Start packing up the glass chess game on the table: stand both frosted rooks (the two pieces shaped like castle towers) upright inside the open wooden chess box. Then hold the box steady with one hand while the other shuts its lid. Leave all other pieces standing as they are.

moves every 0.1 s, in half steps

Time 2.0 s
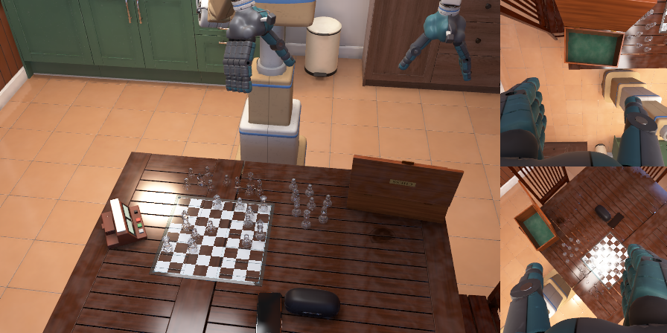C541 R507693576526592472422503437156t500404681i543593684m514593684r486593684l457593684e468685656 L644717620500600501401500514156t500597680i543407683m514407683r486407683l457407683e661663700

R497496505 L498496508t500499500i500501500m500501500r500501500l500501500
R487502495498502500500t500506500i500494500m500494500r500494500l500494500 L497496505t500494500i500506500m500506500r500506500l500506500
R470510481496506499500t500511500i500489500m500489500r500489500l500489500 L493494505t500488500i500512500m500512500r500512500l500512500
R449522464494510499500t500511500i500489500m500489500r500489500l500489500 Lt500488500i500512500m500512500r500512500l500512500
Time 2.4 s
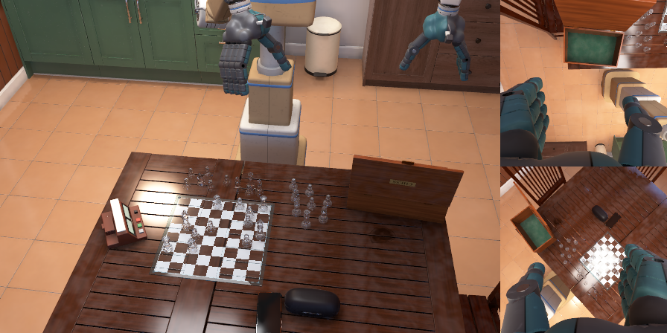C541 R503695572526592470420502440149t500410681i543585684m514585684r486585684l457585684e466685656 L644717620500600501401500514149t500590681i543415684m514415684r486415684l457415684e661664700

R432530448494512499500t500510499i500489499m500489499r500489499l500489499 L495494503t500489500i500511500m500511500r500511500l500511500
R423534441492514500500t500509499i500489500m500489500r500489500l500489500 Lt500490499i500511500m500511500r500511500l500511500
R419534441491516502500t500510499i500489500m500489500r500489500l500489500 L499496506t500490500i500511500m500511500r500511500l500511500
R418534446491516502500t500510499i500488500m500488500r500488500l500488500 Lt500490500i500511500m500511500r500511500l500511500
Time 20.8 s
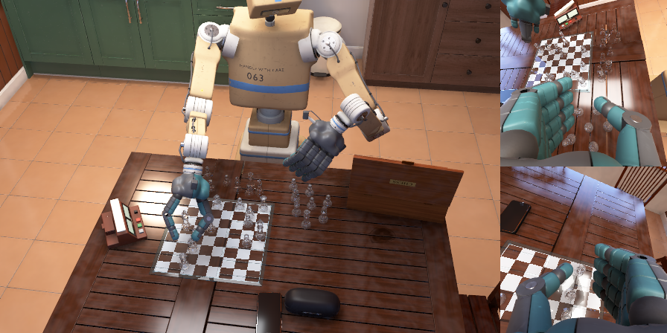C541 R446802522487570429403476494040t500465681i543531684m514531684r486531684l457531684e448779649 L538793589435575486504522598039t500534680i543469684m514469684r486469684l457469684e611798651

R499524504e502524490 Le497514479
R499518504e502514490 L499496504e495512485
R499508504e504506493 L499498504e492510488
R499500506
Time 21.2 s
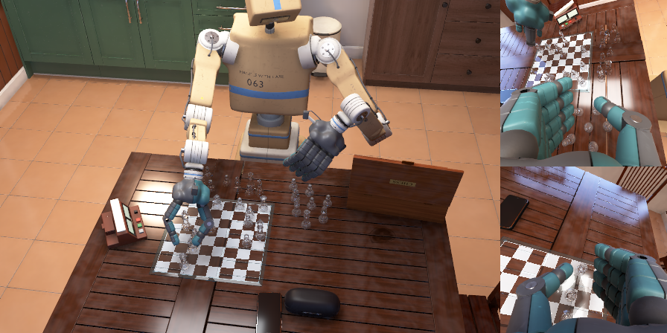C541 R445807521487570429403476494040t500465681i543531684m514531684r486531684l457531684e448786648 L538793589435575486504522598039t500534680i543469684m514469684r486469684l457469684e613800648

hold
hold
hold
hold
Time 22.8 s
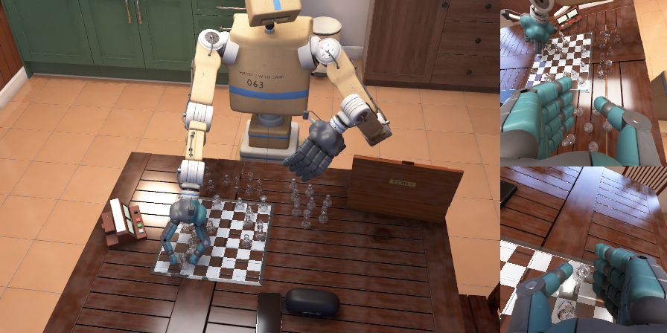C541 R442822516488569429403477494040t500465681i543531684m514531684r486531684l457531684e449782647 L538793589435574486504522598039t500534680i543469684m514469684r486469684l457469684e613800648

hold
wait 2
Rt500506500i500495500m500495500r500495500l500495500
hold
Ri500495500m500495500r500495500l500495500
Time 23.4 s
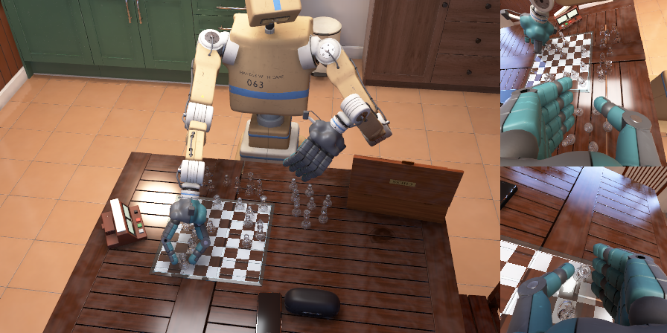C541 R442822516488569429403477494032t500469681i543527684m514527684r486527684l457527684e449782647 L538793589435574486504522598039t500534680i543469684m514469684r486469684l457469684e613800648

Rt500506500i500495500m500495500r500495500l500495500
Rt500506500i500495500m500495500r500495500l500495500
Rt500506500i500495500m500495500r500495500l500495500
Rt500506500i500495500m500495500r500495500l500495500
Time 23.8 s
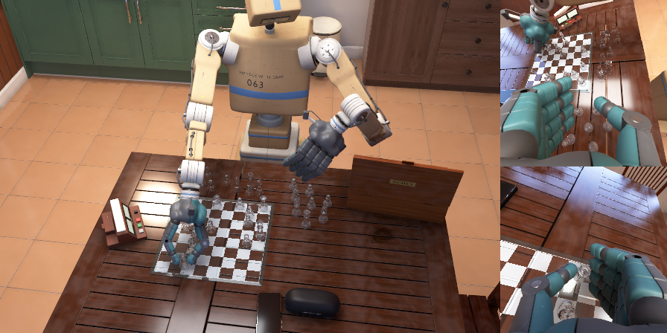C541 R442822516488569429403477494021t500475681i543522684m514522684r486522684l457522684e449782647 L538793589435574486504522598039t500534680i543469684m514469684r486469684l457469684e613800648

Rt500506500i500495500m500495500r500495500l500495500
Rt500506500i500495500m500495500r500495500l500495500
Rt500506500i500495500m500495500r500495500l500495500
Rt500506500i500495500m500495500r500495500l500495500
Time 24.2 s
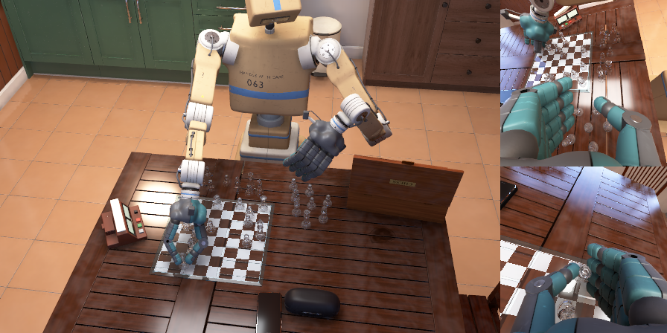C541 R442822516488569429403477494012t500480681i543517684m514517684r486517684l457517684e449782647 L538793589435574486504522598039t500534680i543469684m514469684r486469684l457469684e613800648

Rt500500499i500494500m500500499r500499500l500494500
Rt500500499i500494499m500501499l500494499
Ri500493499l500493499
hold
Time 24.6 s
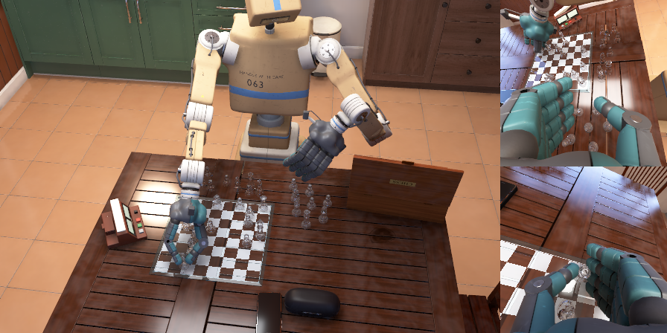C541 R442822516488569429403477494011t500478681i543515684m514515684r486515684l457515684e449782647 L538793589435574486504522598039t500534680i543469684m514469684r486469684l457469684e613800648

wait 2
Rm500502500r500502500
hold
Rt500503499i500498499m500499499r500498499l500498499
Rt500506498i500497499m500497499r500497499l500497499
Rt500510496i500496498m500496498r500496498l500496498
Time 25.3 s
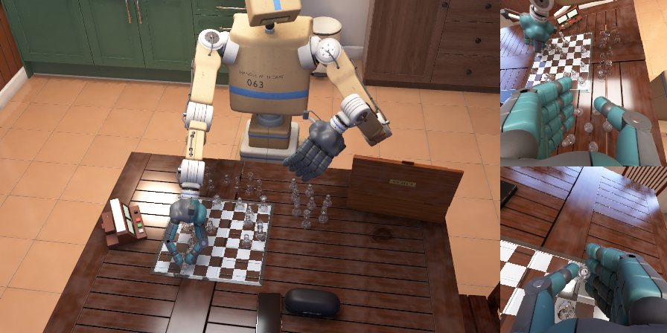C541 R442822516488569429403477494010t500478681i543514684m514514684r486515684l457514684e449782647 L538793589435574486504522598039t500534680i543469684m514469684r486469684l457469684e613800648

hold
hold
R500474508i500496499m500496499r500496499l500496499
R500446510500498500500
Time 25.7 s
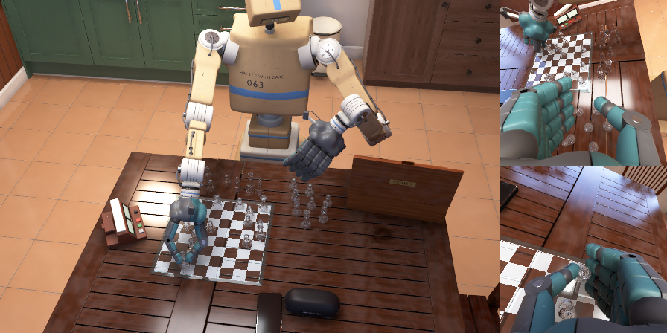C541 R443821516488570429403477494009t500480680i543514683m514514683r486514683l457514683e449782647 L538793589435574486504522598039t500534680i543469684m514469684r486469684l457469684e613801648

R502412511
R504404517500494500500t500507498i500497499l500497499
R514424536500486500500i500496499l500496499
R523454554500478500500t500508497
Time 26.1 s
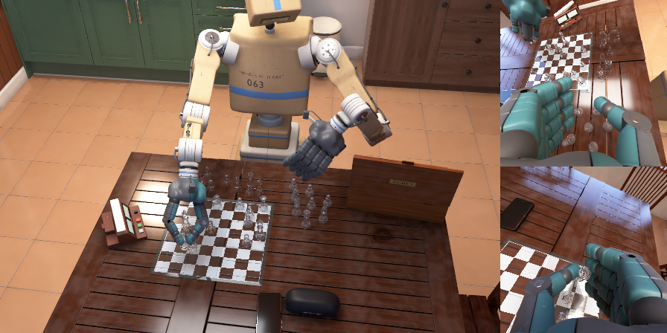C541 R445803521493570428404476486009t500480680i543514684m514514684r486514684l457514684e446782647 L538793589435574486504522598039t500534680i543469684m514469684r486469684l457469684e613800648

R530478566500474498500
R538486578500468498500
R542494587500462500500
R543498590500462500500
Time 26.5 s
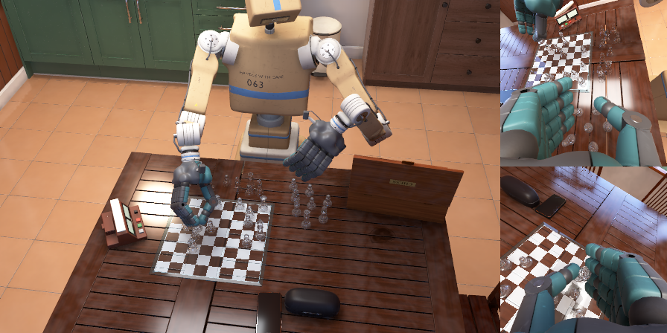C541 R454801538510569428410476464008t500480680i543514684m514514684r486514684l457514684e440798655 L538793589435574486504522598039t500534680i543469684m514469684r486469684l457469684e613800648

R545498590500462498500
R546498588502460498500
R544498588502460498500
R544502588502460498500
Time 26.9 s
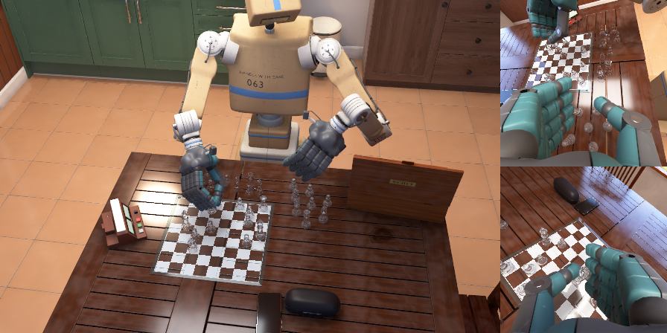C541 R464801557530569434424476440008t500480680i543514684m514514684r486514684l457514684e435808663 L538793589435574486504522598039t500534680i543469684m514469684r486469684l457469684e613800648

R540514579502466498500
R529536560502474498500
R520550537502482498500
R508552518
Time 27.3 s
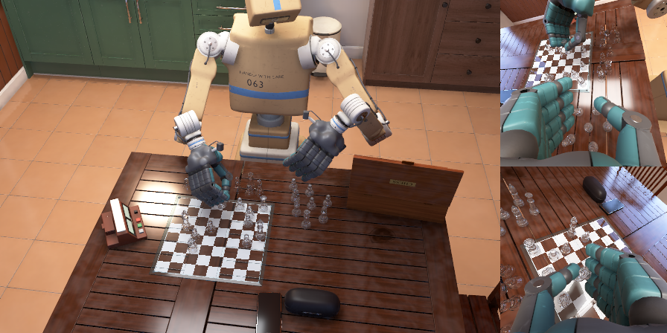C541 R470809568540569440434476428008t500480680i543514684m514514684r486514684l457514684e434816670 L538793589435574486504522598039t500534680i543469684m514469684r486469684l457469684e613801648

R501538506t500506498m500496498r500496498
R499518504t500505499i500497499l500497499
hold
Rm500497499
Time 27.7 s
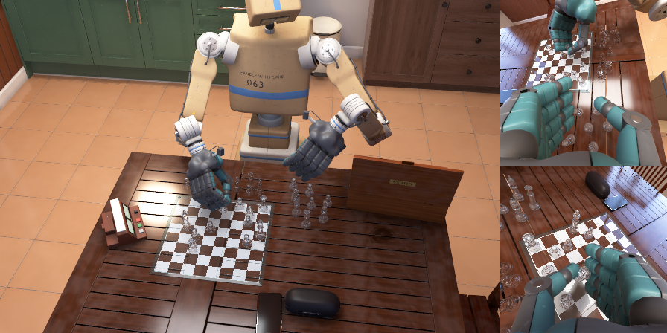C541 R470814569541569441435477428009t500479680i543514684m514514684r486514684l457514684e434819672 L538793589435574486504522598039t500534680i543469684m514469684r486469684l457469684e613800648

Rr500497499
hold
R498496502
R498496500
hold
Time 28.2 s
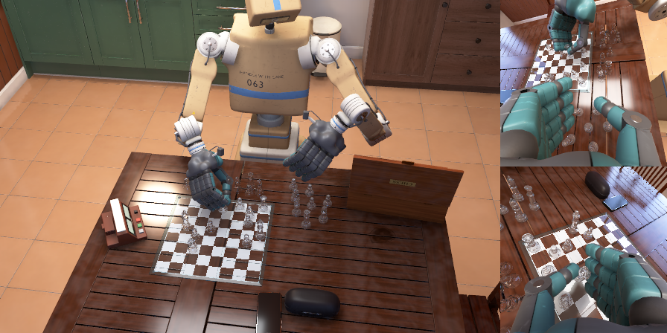C541 R470813568541570441435477428009t500479680i543514684m514514684r486514684l457514684e434819672 L538793589435574486504522598039t500534680i543469684m514469684r486469684l457469684e613800648

R500496500
hold
hold
R499514504
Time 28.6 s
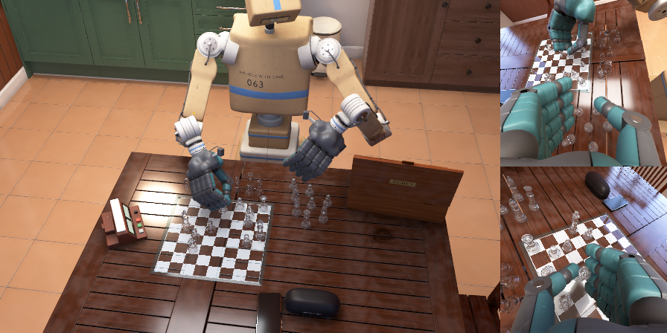C541 R471814568541570441435477428009t500479680i543514684m514514684r486514684l457514684e435819672 L538793589435574486504522598039t500534680i543469684m514469684r486469684l457469684e613800648

R499528504
R500530502
R500520502
R497518503
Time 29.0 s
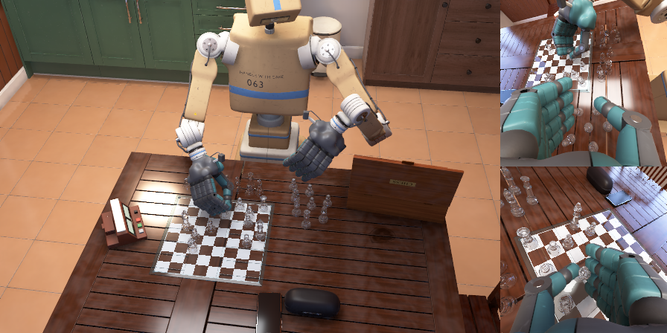C541 R471820568541570441435477428009t500479680i543514684m514514684r486514684l457514684e436822675 L538793589435574486504522598039t500534680i543469684m514469684r486469684l457469684e613800648

R498514502t500504499i500498499m500498499r500498499l500498499
R500506502t500501500i500499500m500499500r500499500l500499500
Rt500499500i500501500m500501500r500501500l500501500
Rt500499500i500502500m500502500r500502500l500502500
